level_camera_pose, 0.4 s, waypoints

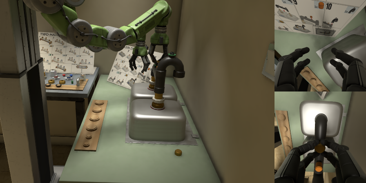R 124 330 1209, 0 100 -1, 100 0 9, 1, tips 19 -9 146, 18 8 145, -18 8 146, -18 -9 146. L 35 452 1458, 0 100 0, 84 0 -55, 58, tips 19 37 146, 18 -37 146, -18 -37 147, -18 37 147. Base. Camera 637, 2 38 92, 100 -5 0
R531582552500600499600500509001t500500500i500500500m500500500r500500500 L509613614500600500584500445058t500500500i500500500m500500500r500500500 B500500500

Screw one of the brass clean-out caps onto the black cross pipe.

R531582552500600500600500499000t499500500i500498499m500499499r500503498 L509613614500600500584500445059m500499500
